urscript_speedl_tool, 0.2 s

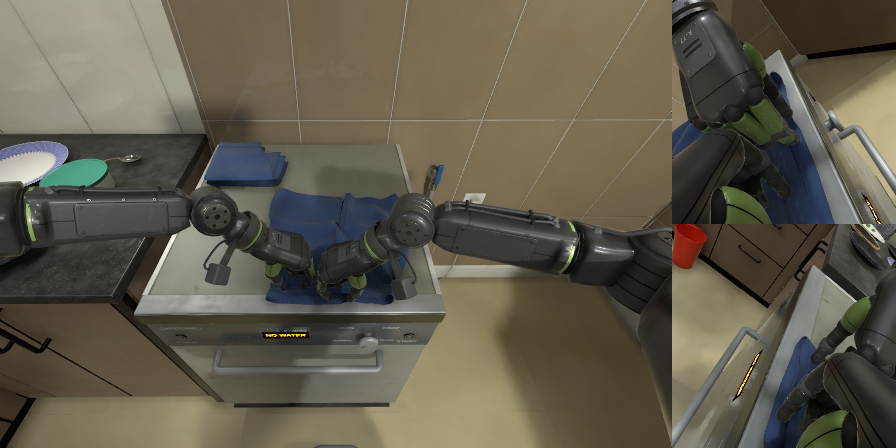R 8 509 299, 0 100 0, -100 1 5, 14, tips 15 27 124, 15 67 125, 6 44 74, -10 40 66, -22 39 59. L -82 507 323, 0 100 -1, -99 0 -10, 13, tips 15 -27 124, 15 -67 125, 6 -43 74, -10 -41 66, -21 -39 60. Base. Head 0 46. Camera 532, 0 72 69, 100 0 0

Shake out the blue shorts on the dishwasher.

speedl(in_tool([-0.001, 0.002, 0.020, 0.00, 0.00, 0.00]), a=5) # right
rq_move(219) # right
set_thumb([0.000, 0.000, 0.000]) # right
set_index([0.000, 0.000, 0.000]) # right
set_middle([0.000, 0.000, 0.000]) # right
set_ring([0.000, 0.000, 0.000]) # right
set_little([0.000, 0.000, 0.000]) # right
speedl(in_tool([-0.002, -0.005, 0.014, 0.00, 0.00, 0.00]), a=5) # left
rq_move(220) # left
set_thumb([0.000, 0.000, 0.000]) # left
set_index([0.000, 0.000, 0.000]) # left
set_middle([0.000, 0.000, 0.000]) # left
set_ring([0.000, 0.000, 0.000]) # left
set_little([0.000, 0.000, 0.000]) # left
set_base([0.000, 0.000, 0.00])
set_head([0.00, 0.00])
